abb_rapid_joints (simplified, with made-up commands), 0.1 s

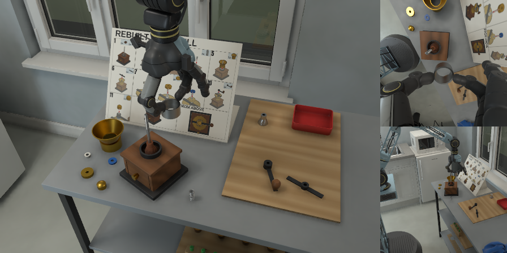R joints -6 27 -15 98 8 56 9, 721 -56 247, 0 0 -100, 94 -35 0, 39, tips 0 -32 158, 30 97 176, 0 30 160, -30 95 176. Torso joints 521. Base. Camera 107 -351 769, 70 28 -66, 35 -94 -3
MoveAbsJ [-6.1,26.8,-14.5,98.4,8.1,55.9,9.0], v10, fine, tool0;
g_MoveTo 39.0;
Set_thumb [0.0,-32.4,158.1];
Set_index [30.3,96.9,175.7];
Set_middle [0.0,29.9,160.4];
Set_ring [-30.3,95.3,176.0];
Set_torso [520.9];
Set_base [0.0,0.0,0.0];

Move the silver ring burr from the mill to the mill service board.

MoveAbsJ [-2.5,30.8,-14.3,96.6,9.1,53.6,5.2], v300, fine, tool0;
g_MoveTo 24.4;
Set_thumb [0.0,-25.4,155.4];
Set_index [30.3,96.5,175.9];
Set_middle [0.0,18.3,156.0];
Set_ring [-30.3,95.1,176.1];
